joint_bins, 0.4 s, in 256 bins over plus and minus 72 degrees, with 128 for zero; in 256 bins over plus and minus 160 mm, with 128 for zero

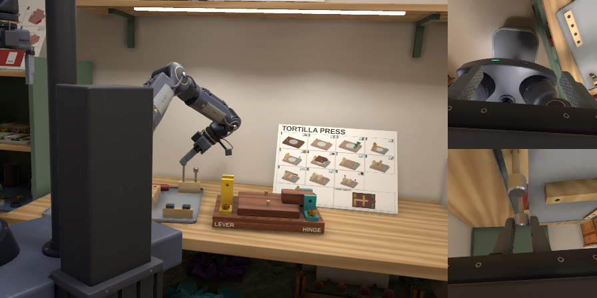R joints 62 43 -37 59 58 97 44, 275 -666 122, 57 43 -70, -60 80 0, 21. L joints -60 23 -6 75 -9 98 55, 304 -53 403, 0 0 -100, 0 -100 0, 110. Torso joints 579. Base. Camera -739 433 436, 59 -78 -17, -79 -61 4

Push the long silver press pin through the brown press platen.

128 126 128 127 127 129 130 0 128 128 128 128 128 128 128 255 128 128 128 128
